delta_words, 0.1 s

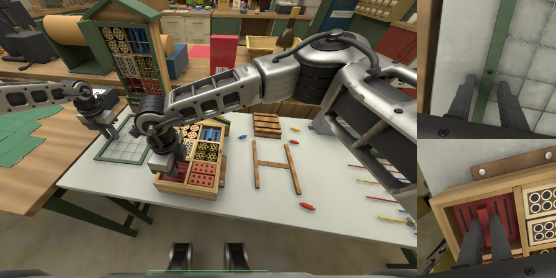R -101 378 208, 0 100 0, 16 0 99, 11. L -406 430 395, 0 100 0, 99 0 -12, 30. Base. Head 0 49. Camera 443, 0 75 66, 100 0 0

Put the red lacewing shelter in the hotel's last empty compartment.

R down 1 near 1 tipaway 0 close 4 L right 0 tipaway 0 B500500500 E500500
